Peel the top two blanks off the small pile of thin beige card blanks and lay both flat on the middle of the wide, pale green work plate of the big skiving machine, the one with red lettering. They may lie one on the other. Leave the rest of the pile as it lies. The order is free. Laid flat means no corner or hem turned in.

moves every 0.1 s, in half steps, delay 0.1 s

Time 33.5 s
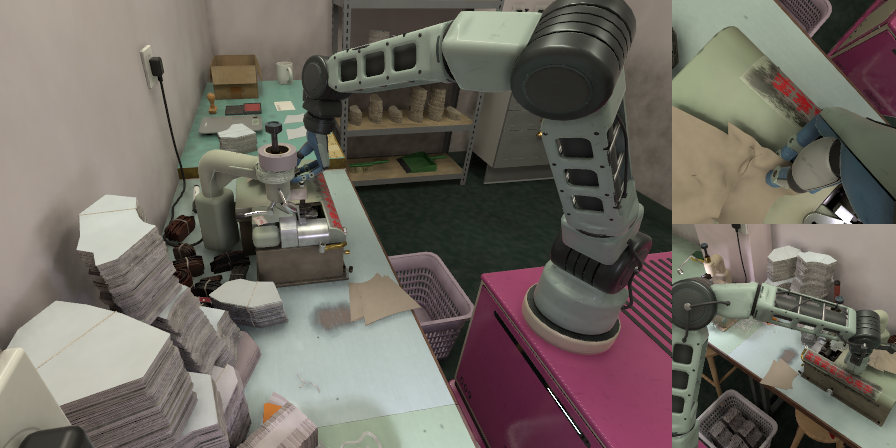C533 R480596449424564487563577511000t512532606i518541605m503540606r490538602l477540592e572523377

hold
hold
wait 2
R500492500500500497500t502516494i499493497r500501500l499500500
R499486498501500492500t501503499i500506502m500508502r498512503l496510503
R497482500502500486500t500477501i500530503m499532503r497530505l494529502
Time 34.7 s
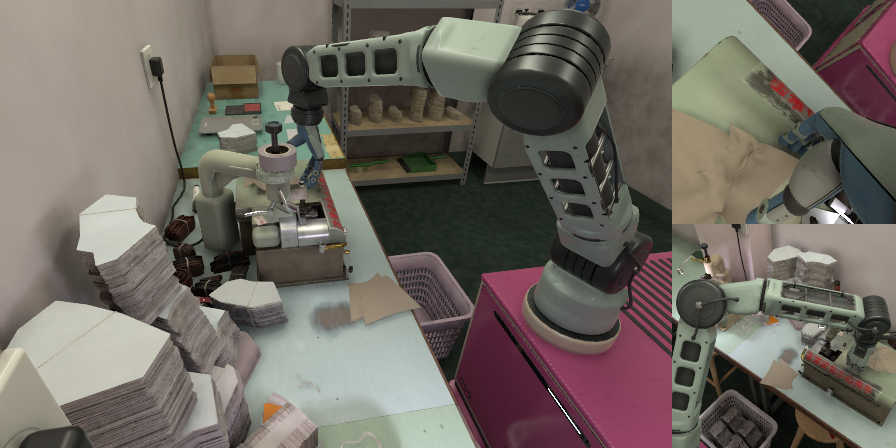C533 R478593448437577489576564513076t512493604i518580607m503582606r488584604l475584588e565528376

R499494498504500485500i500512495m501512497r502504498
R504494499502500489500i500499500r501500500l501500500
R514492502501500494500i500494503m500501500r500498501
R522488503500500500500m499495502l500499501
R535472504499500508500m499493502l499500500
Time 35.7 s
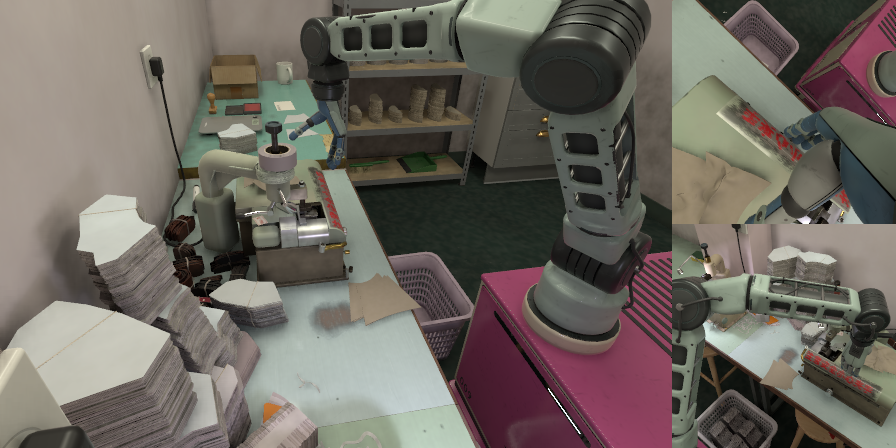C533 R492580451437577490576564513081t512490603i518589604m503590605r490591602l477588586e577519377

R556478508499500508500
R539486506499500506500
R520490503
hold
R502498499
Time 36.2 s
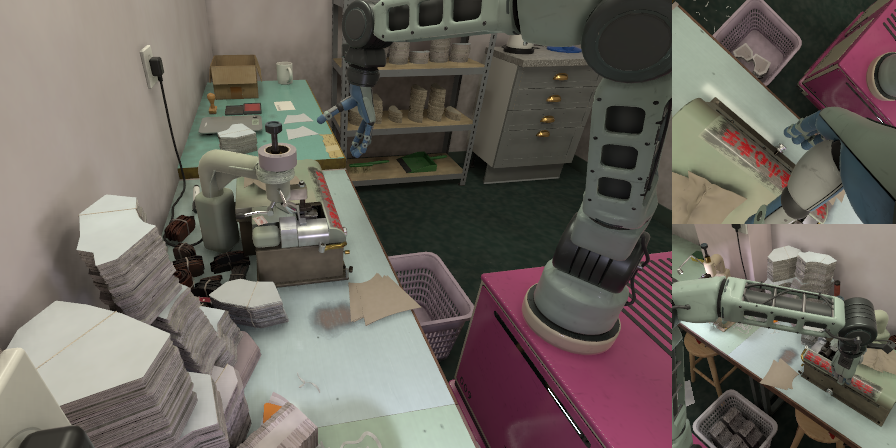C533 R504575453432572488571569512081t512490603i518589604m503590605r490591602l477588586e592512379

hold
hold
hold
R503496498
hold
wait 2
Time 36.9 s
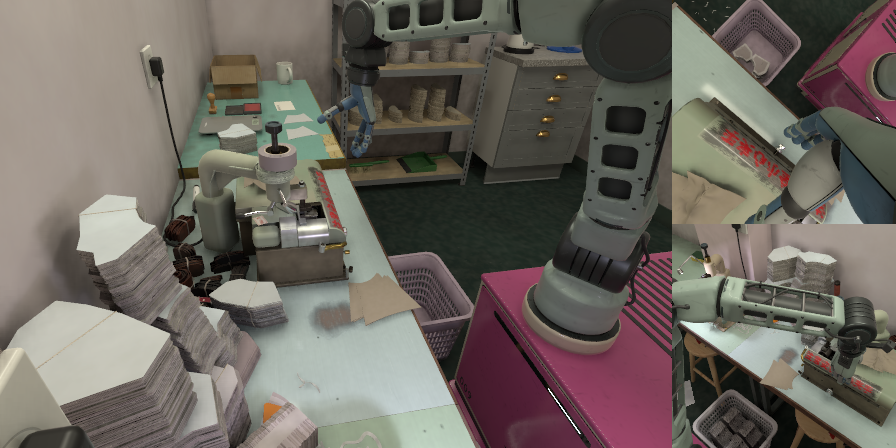C533 R504575452432572488571569512081t512490603i518589604m503590605r490591602l477588586e592512379

hold
hold
hold
hold
hold
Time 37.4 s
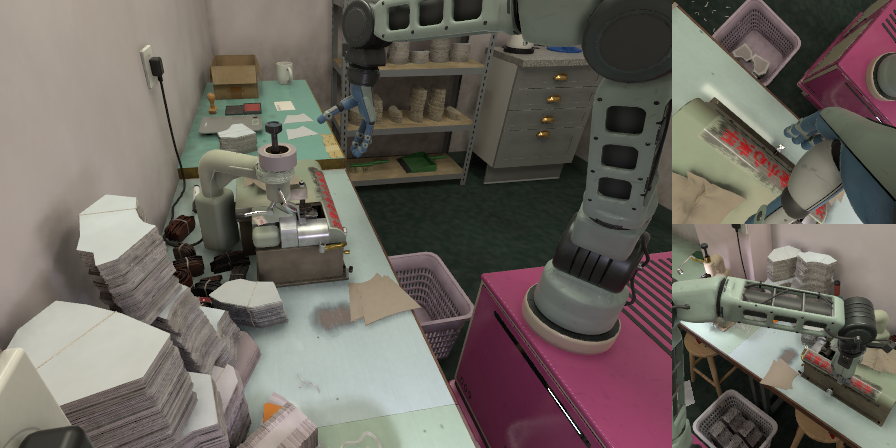C533 R504575452432572488571569512081t512490603i518589604m503590605r490591602l477588586e592512379

hold
hold
hold
hold
hold
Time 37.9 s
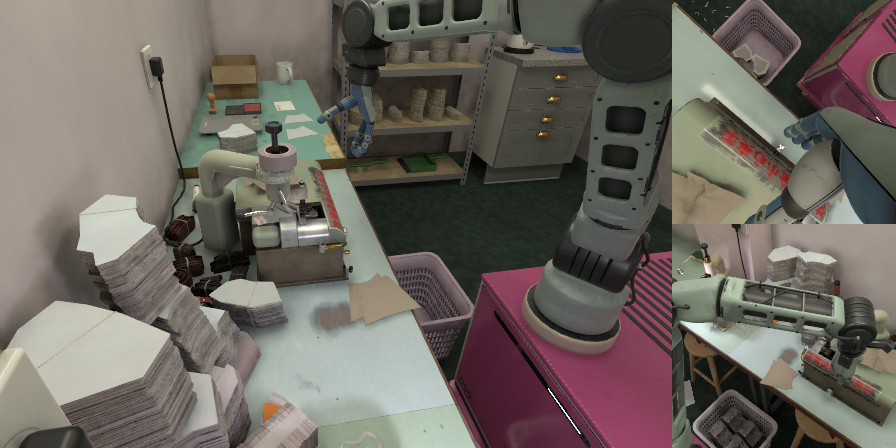C533 R504575452432572488571569512081t512490603i518589604m503590605r490591602l477588586e592512379

done
